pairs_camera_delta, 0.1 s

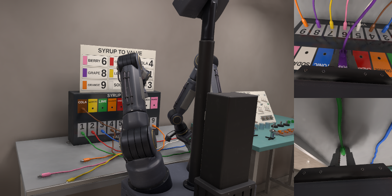R 241 283 1341, 44 83 35, -43 -15 89, 15. L -90 44 1476, -28 76 58, -87 4 -48, 20. Base. Camera 475, 5 -99 -14

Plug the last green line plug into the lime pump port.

R: rotation rx=+0.1 ry=+0.0 rz=+0.0 grip=-14 | L: position x=+1 y=+0 z=-1 rotation rx=+0.0 ry=+0.1 rz=+0.0 grip=+9 | base forward=+0 left=+0 turn_left=+0.0
